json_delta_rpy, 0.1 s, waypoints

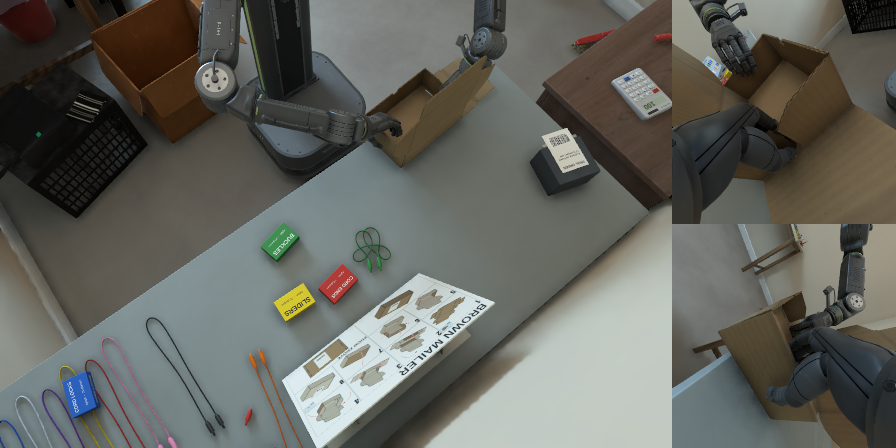R 562 -98 830, 38 23 -90, -25 96 14, 40, tips 12 16 104, 18 73 105, 3 63 105, -10 65 102, -23 67 92. L 562 125 794, 5 0 -100, -5 100 0, 0, tips 14 -35 103, 17 -45 104, 3 -46 103, -11 -48 101, -23 -45 92. Base. Camera 981 -598 1939, -26 21 -94, 60 80 1

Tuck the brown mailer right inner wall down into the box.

{"right": {"position": {"x": 1.2, "y": -0.3, "z": 1.4}, "rotation": {"roll": 0.2, "pitch": 0.0, "yaw": -0.5}, "grip": 0.62, "thumb": {"thumb_x": 1.0, "thumb_y": -6.0, "thumb_z": 0.0}, "index": {"index_x": 0.0, "index_y": 1.6, "index_z": 0.0}, "middle": {"middle_x": 0.0, "middle_y": 3.2, "middle_z": 0.2}, "ring": {"ring_x": 0.0, "ring_y": 2.8, "ring_z": -0.1}, "little": {"little_x": 0.0, "little_y": 3.4, "little_z": 0.0}}, "left": {"position": {"x": -0.2, "y": -0.7, "z": -6.5}, "rotation": {"roll": 0.2, "pitch": 0.2, "yaw": 0.0}, "thumb": {"thumb_x": 0.5, "thumb_y": -17.1, "thumb_z": -7.7}, "index": {"index_x": -0.4, "index_y": 7.2, "index_z": -2.7}, "middle": {"middle_x": 0.0, "middle_y": -0.1, "middle_z": -0.2}, "ring": {"ring_x": 0.0, "ring_y": 0.2, "ring_z": -0.1}, "little": {"little_x": 0.0, "little_y": 0.1, "little_z": 0.0}}, "base": {"forward": -0.1, "left": 0.0, "turn_left": 0.0}}
